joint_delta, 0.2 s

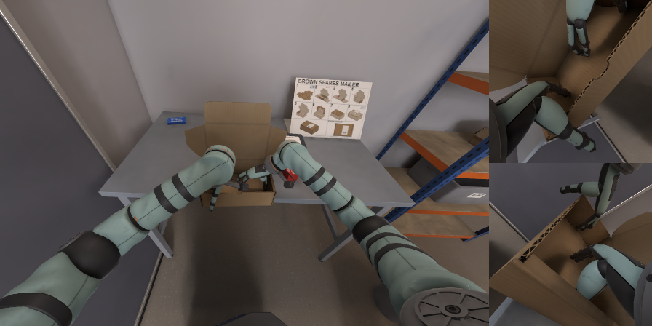R joints 38 44 -15 102 95 -92 -9, 528 -210 12, 12 -4 -99, 39 92 1, 81, tips 15 -4 103, 18 89 104, 5 94 105. L joints 73 8 -49 84 82 -138 101, 498 -52 36, -21 28 -94, -94 20 27, 81, tips 13 10 103, 19 -89 104, 11 -93 104. Torso joints 190. Base. Head -18 33. Camera 176 -30 494, 68 -26 -69, -31 -95 6

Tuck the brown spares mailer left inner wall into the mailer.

R494496503492499505486499t501498500i500501500m500496501 L501525483509516500553500t500500501i498499501m490509502 B500500500 E500500
